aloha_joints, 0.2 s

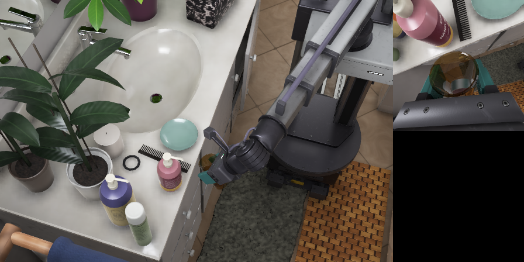R joints 16 113 114 -36 -81 90, 652 -283 86, -1 -61 -79, -97 18 -13, 53. Torso joints 542. Base. Camera 1242 -103 1257, -51 -19 -84, -31 95 -2
[0.278, 0.113, 0.114, -0.635, -1.410, 1.575, 0.57, 0.542, 0.000, 0.000, 0.000]

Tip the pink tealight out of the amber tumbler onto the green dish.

[0.320, 0.107, 0.107, -0.488, -1.454, 1.610, 0.51, 0.541, 0.000, 0.000, 0.000]
